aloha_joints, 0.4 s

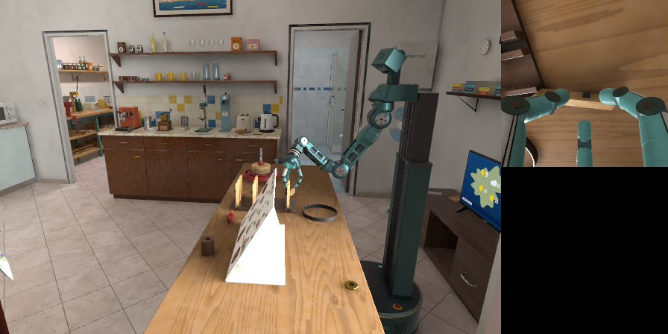R joints 0 26 106 36 -97 148, 533 87 65, 4 13 -99, -64 -76 -13, 43, tips 0 -30 152, 26 15 152, -26 15 152. Torso joints 630. Base. Camera 503 1736 635, 15 -95 -28, -99 -15 0
[-0.006, 0.455, 1.856, 0.633, -1.697, 2.583, 0.29, 0.000, -0.030, 0.152, 0.026, 0.015, 0.152, -0.026, 0.015, 0.152, 0.630, 0.000, 0.000, 0.000]

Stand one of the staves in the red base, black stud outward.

[0.001, 0.432, 1.877, 0.630, -1.676, 2.660, 0.30, 0.000, -0.030, 0.152, 0.027, 0.016, 0.152, -0.026, 0.015, 0.152, 0.630, 0.000, 0.000, 0.000]
